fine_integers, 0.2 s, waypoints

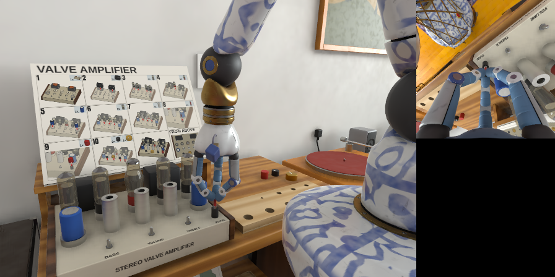R 335 198 909, 2 1 -100, 92 39 2, 1, tips 0 -8 146, 8 4 145, -7 4 146. Base. Camera -84 456 1151, 84 -48 -25, -49 -87 1
33506,19804,90930,17259,26164,330,90,0,-822,14572,804,369,14526,-738,374,14605,0,0,0

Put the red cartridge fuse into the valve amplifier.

33542,19788,90572,17322,26137,341,0,0,21,14139,-429,-336,13748,473,-229,13901,7,8,0
